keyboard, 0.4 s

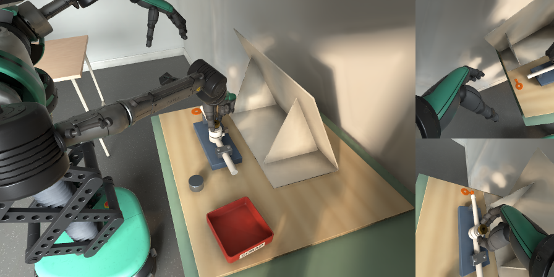R -1 432 544, -1 100 -1, 27 1 96, 32, tips 14 24 124, 23 71 125, 6 71 125, -10 42 61, -22 40 55. L -140 272 766, 0 100 0, -89 0 -46, 96, tips 15 12 123, 21 -106 124, 4 -106 125, -13 -107 122, -28 -104 102. Camera 533, -3 67 74, 100 5 0

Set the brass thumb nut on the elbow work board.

R> a1 w2 e35 thumb 0 -1 1 index 0 -1 1 ring 0 -1 3 little 1 -1 3
